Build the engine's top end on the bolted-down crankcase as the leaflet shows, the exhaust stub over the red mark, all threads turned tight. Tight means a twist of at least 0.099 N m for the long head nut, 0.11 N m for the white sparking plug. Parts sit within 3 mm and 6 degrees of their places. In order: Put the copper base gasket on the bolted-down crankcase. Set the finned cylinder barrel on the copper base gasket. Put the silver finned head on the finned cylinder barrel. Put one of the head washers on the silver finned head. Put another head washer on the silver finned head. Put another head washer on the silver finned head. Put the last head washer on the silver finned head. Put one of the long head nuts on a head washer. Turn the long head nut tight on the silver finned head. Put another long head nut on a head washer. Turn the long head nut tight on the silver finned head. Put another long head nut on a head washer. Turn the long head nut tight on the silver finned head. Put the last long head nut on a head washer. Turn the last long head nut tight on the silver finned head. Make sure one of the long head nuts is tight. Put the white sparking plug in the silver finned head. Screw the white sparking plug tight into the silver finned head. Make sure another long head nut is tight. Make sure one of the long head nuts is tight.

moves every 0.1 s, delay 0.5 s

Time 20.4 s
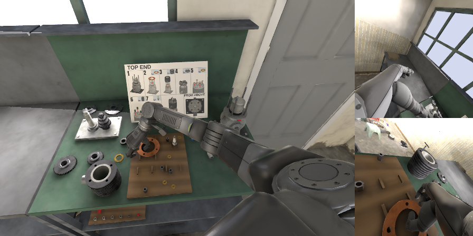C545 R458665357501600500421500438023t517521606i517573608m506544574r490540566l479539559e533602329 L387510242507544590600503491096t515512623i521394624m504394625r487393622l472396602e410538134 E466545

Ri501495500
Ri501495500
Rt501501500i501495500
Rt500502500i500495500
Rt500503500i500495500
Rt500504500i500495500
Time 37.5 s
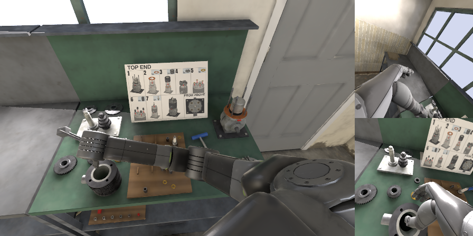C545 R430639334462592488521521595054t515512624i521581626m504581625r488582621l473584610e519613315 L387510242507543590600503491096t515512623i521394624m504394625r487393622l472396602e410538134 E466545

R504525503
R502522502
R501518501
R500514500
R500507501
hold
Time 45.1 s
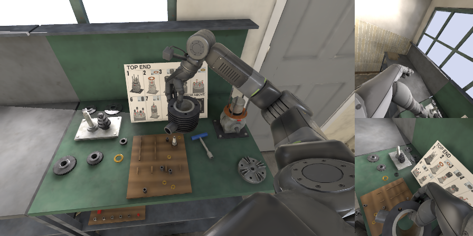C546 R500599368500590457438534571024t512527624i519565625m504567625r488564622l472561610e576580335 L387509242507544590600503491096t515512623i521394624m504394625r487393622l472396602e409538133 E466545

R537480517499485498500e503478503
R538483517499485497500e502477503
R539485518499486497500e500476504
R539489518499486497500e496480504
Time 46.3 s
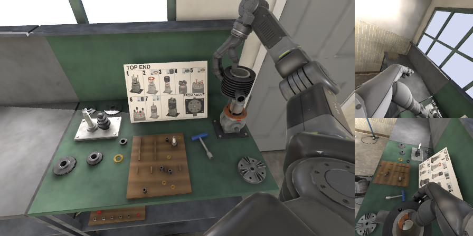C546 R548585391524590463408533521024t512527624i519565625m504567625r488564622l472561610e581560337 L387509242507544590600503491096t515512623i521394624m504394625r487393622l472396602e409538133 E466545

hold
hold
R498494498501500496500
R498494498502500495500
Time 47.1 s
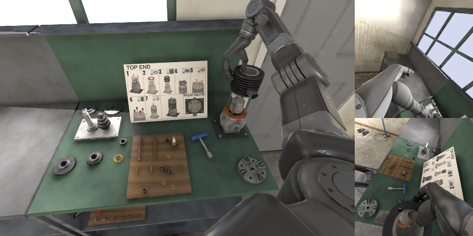C546 R558588395529590467406533509024t512527624i519565625m504567625r488564622l472561610e575557339 L386509242507544590600503491096t515512623i521394624m504394625r487393622l472396602e409538133 E466545

R497494498501500497500
R496494498502500496500
R496496498503500496500
R497497498
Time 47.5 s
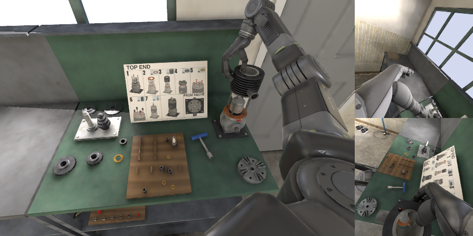C546 R558588395530590468407535510024t512527624i519565625m504567625r488564622l472561610e576557339 L386509242507544590600503491096t515512623i521394624m504394625r487393622l472396602e409538133 E466545

R498498498
R498498498
R498499498
R498499499
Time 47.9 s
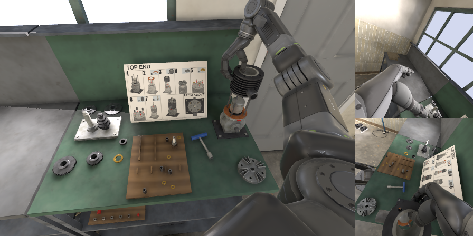C546 R558588395531590470407536510024t512527624i519565625m504567625r488564622l472561610e577557338 L386509242507544590600503491096t515512623i521394624m504394625r487393622l472396602e409538133 E466545

R498498499
R498498498
R498499498
R498499499
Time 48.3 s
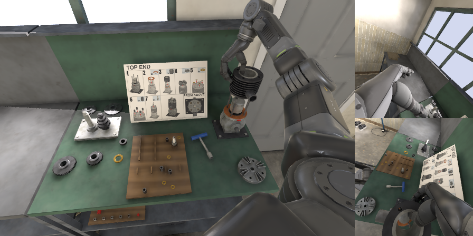C546 R558590395531590471407536511024t512527624i519565625m504567625r488564622l472561610e578559338 L386509242507544590600503491096t515512623i521394624m504394625r487393622l472396602e409538133 E466545

R498497499
hold
hold
hold
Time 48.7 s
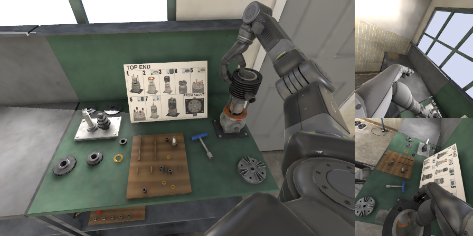C546 R558593395531590471407536511024t512527624i519565625m504567625r488564622l472561610e579560337 L386509242507544590600503491096t515512623i521394624m504394625r487393622l472396602e409538133 E466545

hold
R498493498
R498492496
R497492495
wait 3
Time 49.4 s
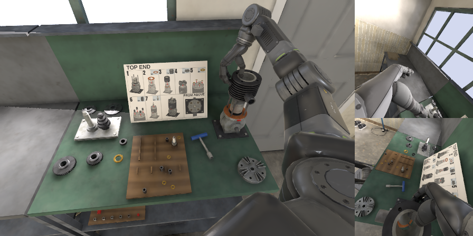C546 R557594395531590471407536511024t512527624i519565625m504567625r488564622l472561610e579560337 L386509242507544590600503491096t515512623i521394624m504394625r487393622l472396602e409538133 E466545

R498495498
R498498498
R498503498
R498508498
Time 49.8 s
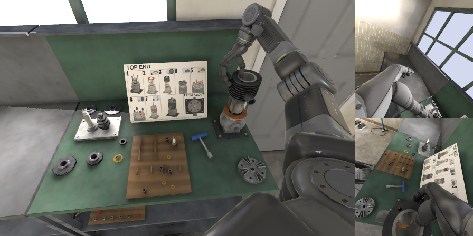C546 R557594394531590471407536511024t512527624i519565625m504567625r488564622l472561610e580561337 L386509242507544590600503491096t515512623i521394624m504394625r487393622l472396602e409538133 E466545

R498512498
R498514498
R498515498
R498516497
R498517497
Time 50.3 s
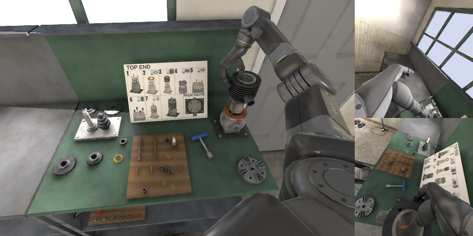C546 R557596395532590471407536511024t512527624i519565625m504567625r488564622l472561610e580561337 L386509242507544590600503491096t515512623i521394624m504394625r487393622l472396602e409538133 E466545

R498517497
R498514497
R497511497
R497506497
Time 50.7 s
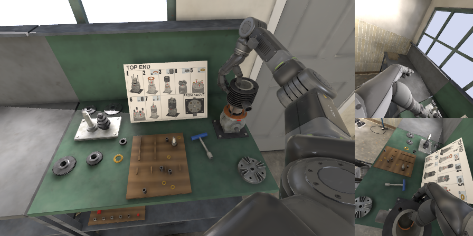C546 R557604395532590471407536511024t512527624i518565625m504567625r488564622l472561610e581564336 L386509242507544590600503491096t515512623i521394624m504394625r487393622l472396602e409538133 E466545

R498502497
R498499497
R498498497
hold
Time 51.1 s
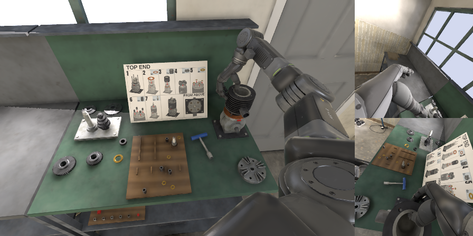C546 R557613395531590471407536511024t511527624i518564625m504567625r488564622l472561610e581568335 L386509242507544590600503491096t515512623i521394624m504394625r487393622l472396602e409538133 E466545

R498495497
hold
hold
hold
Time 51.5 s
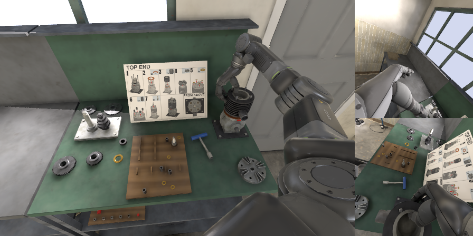C546 R557616395531590471407536511024t511527624i518564625m504567625r488564622l472561610e581569334 L386509242507544590600503491096t515512623i521394624m504394625r487393622l472396602e409538133 E466545

Rt507533487i502479493m500489496r500495498
Rt507529490i502482494m500490497
Rt506525491i501483494m500491497
Rt506523493i499485495r501496499
Rt506521493i499486495m501491497
Rt506520494i499487496m501492497
hold
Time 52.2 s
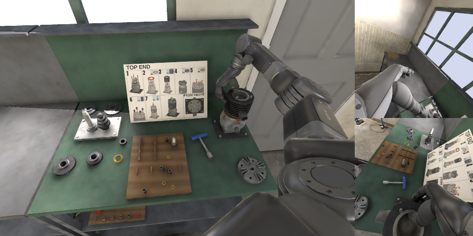C546 R557617394531590471407535511025t511526624i519564625m504567625r487564622l472561610e581569334 L386509242507544590600503491096t515512623i521394624m504394625r487393622l472396602e409538133 E466545

R498493498t506519495r500496499
Ri500487496
hold
R499495499
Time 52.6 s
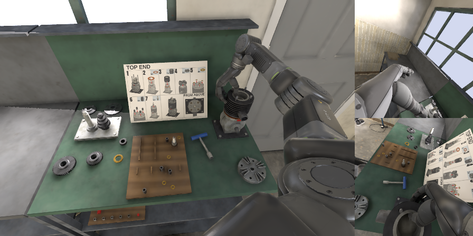C546 R557617394532590471407536511025t511526624i521564625m503568626r487565622l472561610e581569334 L386509242507544590600503491096t515512623i521394624m504394625r487393622l472396602e409538133 E466545

hold
R500500499500500501500t504514497i499492498m500495499r501497499
Rt501504499i500498499m500498499r500499500
Rt500499500i500501500m500501500r500501500l500501500
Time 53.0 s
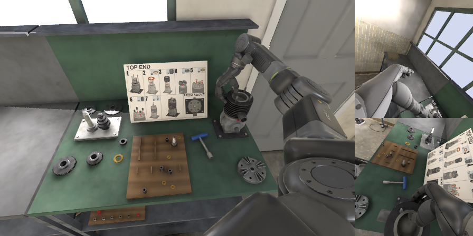C546 R557616395532590471408537511025t511526624i521564626m504567625r487565622l472561610e581569335 L386509242507544590600503491096t515512623i521394624m504394625r487393622l472396602e409538133 E466545

Rt500499500i500501500m500502500r500502500l500502500
Rt500498500i500502500m500502500r500502500l500503500
Rt501498500i500502500m500502500r500503500l500503500
Rt502494500i500508500m500506500r500508500l500508500
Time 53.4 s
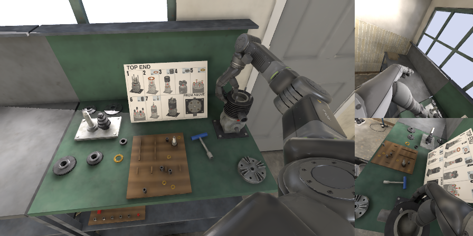C546 R557617395532590471407536510024t511526624i522563626m504567625r487565622l472561610e581569335 L387509242507544590600503491096t515512623i521394624m504394625r487393622l472396602e409538133 E466545

Rt503491500i500513500m500511500r500511499l501514500
R499500500t503492500i499512500r500510499l500513500
Rm500504500l500511499
Rt502498501r501502500
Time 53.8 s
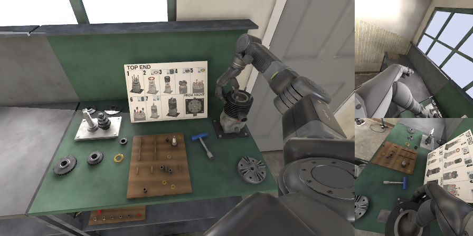C545 R558616395532590471407536511029t510523624i522566626m504570625r487567622l472564610e581569336 L387510242507544590600503491096t515512623i521394624m504394625r487393622l472396602e409538134 E466545

Rl500503500
R499497500t501500500
R499486499
R499475499
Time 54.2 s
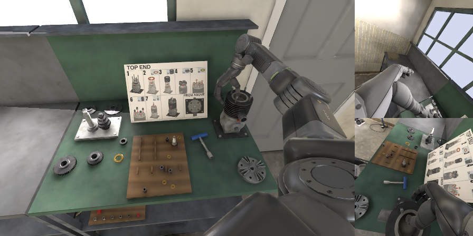C545 R558617395532590471407536511050t513515624i521579626m504580626r487579621l472578610e581569336 L387510242507544590600503491096t515512623i521394624m504394625r487393622l472396602e409538134 E466545

R499469500
R499472500500501501500
R499482500
hold
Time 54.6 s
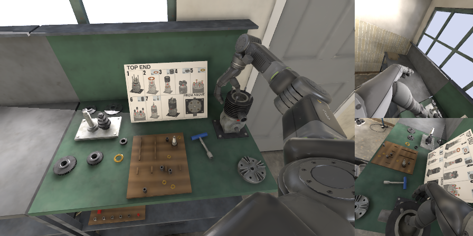C545 R558616395532590471407536510051t515514625i521580626m504580626r488580621l472583609e581569336 L387509242507544590600503491096t515512623i521394624m504394625r487393622l472396602e409538134 E466545

hold
hold
hold
hold
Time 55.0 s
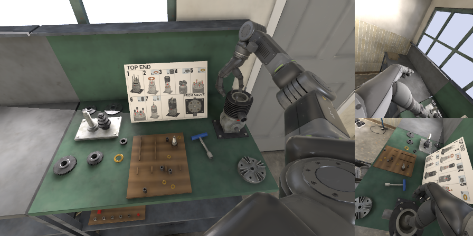C545 R558605395531591471407535511051t515514624i521580626m504580626r488580621l472582609e582566336 L387510242507544590600503491096t515512623i521394624m504394625r487393622l472396602e409538134 E466545

R499500502
R499501503
hold
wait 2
R499490500
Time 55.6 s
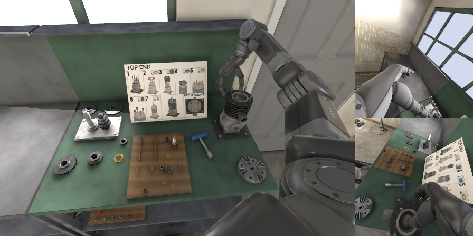C545 R558604395531591471407535511051t515514624i521580626m504580626r488580621l472582609e582565336 L387509242507544590600503491096t515512623i521394624m504394625r487393622l472396602e409538134 E466545

R499480500
R499472500
R499470500
R499473500
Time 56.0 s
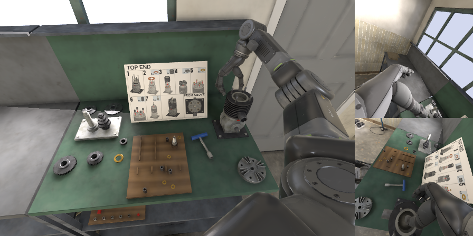C545 R558605395531591471407535511051t515514624i521580626m504580626r488580621l472582609e581565337 L387509242507544590600503491096t515512623i521394624m504394625r487393622l472396602e409538134 E466545

R499480500
R499489500
hold
hold
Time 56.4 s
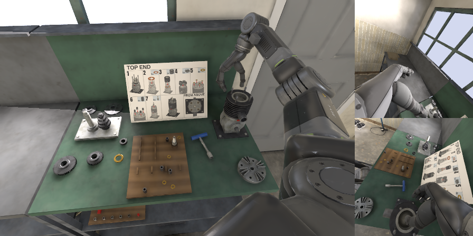C545 R558598395531591471407535511051t515514624i521580626m504580626r488580621l472582609e580563337 L387509242507544590600503491096t515512623i521394624m504394625r487393622l472396602e409538134 E466545

hold
B499498495
B496491481
B493482463
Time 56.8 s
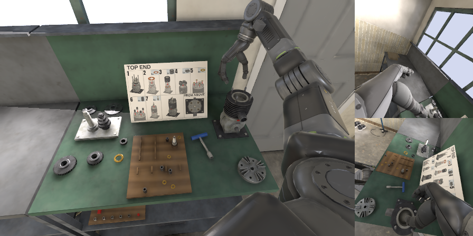C545 R558590395531591471407535511051t515514624i521580626m504580626r488580621l472582609e579560339 L387510242507544590600503491096t515512623i521394624m504394625r487393622l472396602e409538134 E466545

R504501501500500500500 B490475450
B488472444
B489473446
B492480458
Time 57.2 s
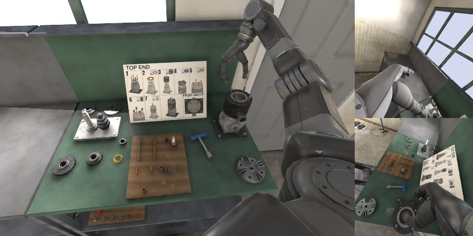C545 R558589395531590471407536511051t515514624i521580626m504580626r488580621l472582609e578560339 L387510242507544590600503491096t515512623i521394624m504394625r487393622l472396602e410538133 E466545

B495488474
hold
hold
hold
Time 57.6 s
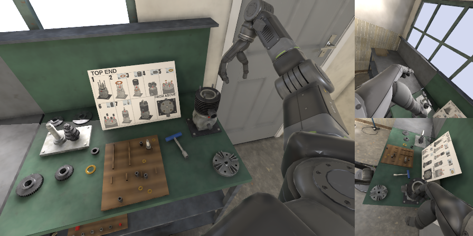C546 R558590395531590471407536511051t515514624i521580626m504580626r488580621l472582609e575560339 L387509242507544590600503491096t515512623i521394624m504394625r487393622l472396602e409538131 E466545

hold
hold
hold
hold
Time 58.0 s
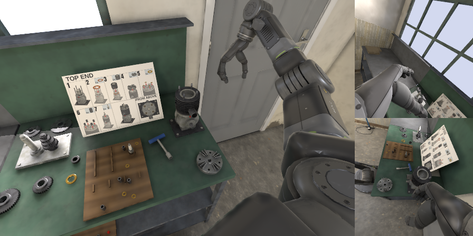C545 R556590395531591471407535511051t515514624i521580626m504580626r488580621l472582609e578560338 L386509241506544590600504491096t515512623i521394624m504394625r487393622l472396602e408539134 E466545

hold
hold
hold
R499513501501504500500t500502500i500498500m500498500r500498500l500499500
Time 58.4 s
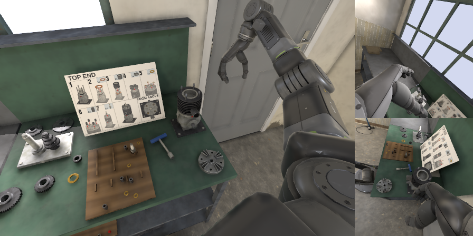C545 R558590395531590471407536511051t515514624i521580626m504580626r488580621l472582609e579560338 L387509242507544590600503491096t515512623i521394624m504394625r487393622l472396602e409538134 E466545

R499528500503508499500t501507500i500496500l500498500
R495540493504510499500t500502500i500498500l500499500
R490545484505512499500l500499500
R485547476505513499500
